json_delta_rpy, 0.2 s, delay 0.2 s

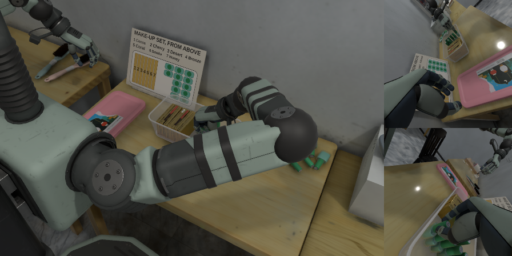R 421 -158 88, -1 6 -100, -13 99 6, 3, tips 14 27 104, 13 50 105, 5 37 54, -8 36 48. L 399 282 174, 1 0 -100, -47 88 -1, 23, tips 12 -22 104, 18 -57 105, 4 -57 106, -11 -57 102. Base. Camera -146 -520 795, 57 41 -71, 57 -82 -1

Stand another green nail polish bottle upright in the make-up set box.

{"right": {"position": {"x": 0.0, "y": 0.9, "z": -5.3}, "grip": 0.00}, "left": {"grip": 0.29}}
